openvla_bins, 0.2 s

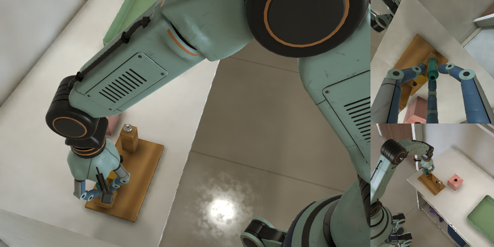R -175 127 705, -5 60 80, -99 -10 2, 29, tips 0 -23 147, 19 11 146, -19 11 146. Base. Camera 733, 5 -60 -80

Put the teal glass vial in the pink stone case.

128 128 128 128 128 128 39 128 132 128 126 127 128 130 127 128 128 128 128
